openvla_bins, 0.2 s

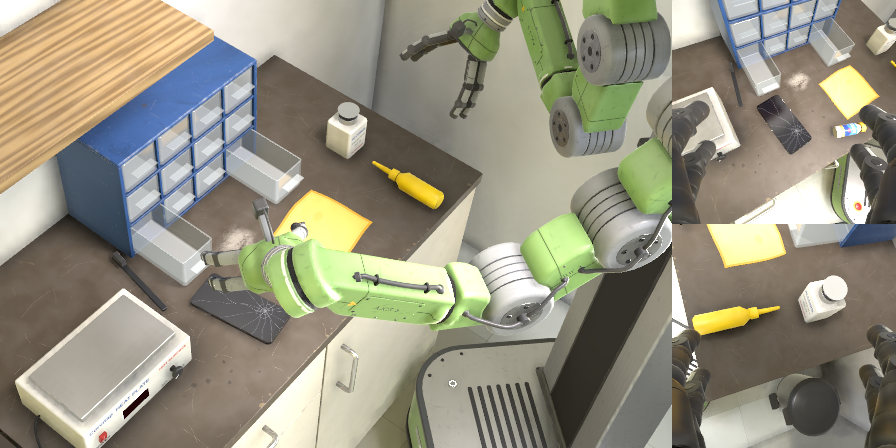R 183 -259 1820, -58 65 48, -58 -75 32, 126, tips 18 -74 147, 18 74 147, -18 74 147, -18 -74 147. L -113 43 1409, -30 -8 95, 92 -29 27, 118, tips 18 67 147, 18 -67 147, -18 -67 147, -18 67 147. Camera 1405, 7 -64 -77

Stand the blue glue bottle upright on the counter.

128 128 128 128 128 128 255 128 128 128 128 128 128 128 128 128 128 128 128 140 128 153 105 139 153 203 128 125 128 128 132 128 128 132 128 128 124 128
